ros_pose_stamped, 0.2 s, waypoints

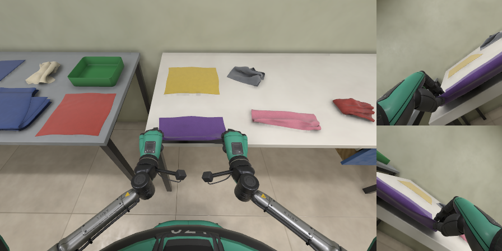R 437 -140 848, 67 0 -75, 75 0 67, 0, tips 16 38 126, 21 51 126, 3 51 127, -13 47 122, -27 49 109. L 443 109 846, 67 1 -74, -74 -1 -67, 0, tips 14 -38 125, 22 -53 126, 4 -52 127, -13 -47 121, -28 -49 109. Base. Head 0 49. Camera 104 0 1359, 61 0 -79, 0 -100 0
right_pose: {position: {x: 0.4368, y: -0.1405, z: 0.8483}, orientation: {x: 0.661, y: 0.660, z: 0.252, w: 0.252}}
right_gripper: {position: 0.0000}
right_thumb: {thumb_x: 0.0158, thumb_y: 0.0376, thumb_z: 0.1257}
right_index: {index_x: 0.0207, index_y: 0.0511, index_z: 0.1258}
right_middle: {middle_x: 0.0025, middle_y: 0.0506, middle_z: 0.1270}
right_ring: {ring_x: -0.0125, ring_y: 0.0470, ring_z: 0.1219}
right_little: {little_x: -0.0271, little_y: 0.0493, little_z: 0.1087}
left_pose: {position: {x: 0.4427, y: 0.1094, z: 0.8464}, orientation: {x: -0.665, y: 0.655, z: -0.253, w: 0.254}}
left_gripper: {position: 0.0000}
left_thumb: {thumb_x: 0.0140, thumb_y: -0.0385, thumb_z: 0.1247}
left_index: {index_x: 0.0215, index_y: -0.0526, index_z: 0.1263}
left_middle: {middle_x: 0.0040, middle_y: -0.0518, middle_z: 0.1265}
left_ring: {ring_x: -0.0129, ring_y: -0.0469, ring_z: 0.1213}
left_little: {little_x: -0.0279, little_y: -0.0488, little_z: 0.1091}
base: {forward: 0.0000, left: 0.0000, turn_left: 0.000}
head: {pan: 0.001, tilt: 0.850}

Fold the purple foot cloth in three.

right_pose: {position: {x: 0.4466, y: -0.1406, z: 0.8567}, orientation: {x: 0.676, y: 0.674, z: 0.211, w: 0.211}}
right_thumb: {thumb_x: 0.0205, thumb_y: 0.0807, thumb_z: 0.1015}
right_index: {index_x: 0.0189, index_y: 0.0280, index_z: 0.1142}
right_middle: {middle_x: 0.0055, middle_y: 0.0354, middle_z: 0.1188}
right_ring: {ring_x: -0.0125, ring_y: 0.0478, ring_z: 0.1219}
right_little: {little_x: -0.0275, little_y: 0.0497, little_z: 0.1092}
left_pose: {position: {x: 0.4523, y: 0.1094, z: 0.8552}, orientation: {x: -0.678, y: 0.670, z: -0.213, w: 0.214}}
left_thumb: {thumb_x: 0.0200, thumb_y: -0.0787, thumb_z: 0.1023}
left_index: {index_x: 0.0182, index_y: -0.0257, index_z: 0.1134}
left_middle: {middle_x: 0.0050, middle_y: -0.0393, middle_z: 0.1196}
left_little: {little_x: -0.0279, little_y: -0.0496, little_z: 0.1091}
base: {forward: 0.0000, left: 0.0002, turn_left: 0.000}
